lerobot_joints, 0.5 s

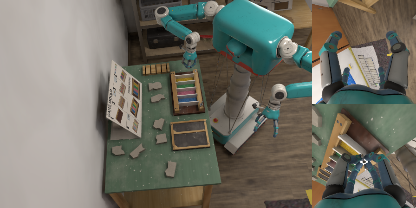R joints 63 65 -65 144 69 -88 -42, 325 -214 88, 22 3 -97, -68 73 -13, 9, tips 0 -11 121, 11 0 122, 0 12 121, -11 0 121. L joints 63 101 -67 136 -113 68 -50, 399 419 145, 44 17 -88, -26 -92 -30, 124, tips 0 69 123, 68 0 123, 0 -69 123, -68 0 124. Torso joints 443. Base. Camera 1224 668 1509, -32 -47 -82, -73 67 -11
{"right_j1.pos": 63.4, "right_j2.pos": 64.8, "right_j3.pos": -65.0, "right_j4.pos": 143.7, "right_j5.pos": 68.5, "right_j6.pos": -88.0, "right_j7.pos": -42.2, "right_grip.pos": 7, "right_thumb_x.pos": 0.0, "right_thumb_y.pos": -10.8, "right_thumb_z.pos": 121.2, "right_index_x.pos": 11.2, "right_index_y.pos": 0.0, "right_index_z.pos": 121.7, "right_middle_x.pos": 0.0, "right_middle_y.pos": 11.8, "right_middle_z.pos": 121.4, "right_ring_x.pos": -11.4, "right_ring_y.pos": 0.0, "right_ring_z.pos": 121.0, "left_j1.pos": 63.0, "left_j2.pos": 101.2, "left_j3.pos": -66.9, "left_j4.pos": 135.5, "left_j5.pos": -113.1, "left_j6.pos": 67.9, "left_j7.pos": -50.4, "left_grip.pos": 98, "left_thumb_x.pos": 0.0, "left_thumb_y.pos": 68.5, "left_thumb_z.pos": 123.4, "left_index_x.pos": 68.4, "left_index_y.pos": 0.0, "left_index_z.pos": 123.5, "left_middle_x.pos": 0.0, "left_middle_y.pos": -68.6, "left_middle_z.pos": 122.8, "left_ring_x.pos": -67.5, "left_ring_y.pos": 0.0, "left_ring_z.pos": 123.7, "t1.pos": 442.8, "forward.pos": 0.0, "left.pos": 0.0, "turn_left.pos": 0.0}

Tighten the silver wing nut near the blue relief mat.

{"right_j1.pos": 68.2, "right_j2.pos": 60.7, "right_j3.pos": -69.3, "right_j4.pos": 141.3, "right_j5.pos": 77.1, "right_j6.pos": -87.9, "right_j7.pos": -76.1, "right_grip.pos": 0, "right_thumb_x.pos": 0.0, "right_thumb_y.pos": 16.1, "right_thumb_z.pos": 99.2, "right_index_x.pos": -26.8, "right_index_y.pos": 2.0, "right_index_z.pos": 82.7, "right_middle_x.pos": -1.0, "right_middle_y.pos": -25.2, "right_middle_z.pos": 86.4, "right_ring_x.pos": 23.6, "right_ring_y.pos": 2.0, "right_ring_z.pos": 90.9, "left_j1.pos": 63.0, "left_j2.pos": 101.2, "left_j3.pos": -66.9, "left_j4.pos": 135.5, "left_j5.pos": -113.0, "left_j6.pos": 67.9, "left_j7.pos": -50.4, "left_grip.pos": 98, "left_thumb_x.pos": 0.0, "left_thumb_y.pos": 69.1, "left_thumb_z.pos": 122.5, "left_index_x.pos": 68.3, "left_index_y.pos": 0.0, "left_index_z.pos": 123.5, "left_middle_x.pos": 0.0, "left_middle_y.pos": -68.3, "left_middle_z.pos": 122.9, "left_ring_x.pos": -67.2, "left_ring_y.pos": 0.0, "left_ring_z.pos": 123.5, "t1.pos": 442.4, "forward.pos": 0.1, "left.pos": 0.0, "turn_left.pos": 0.0}
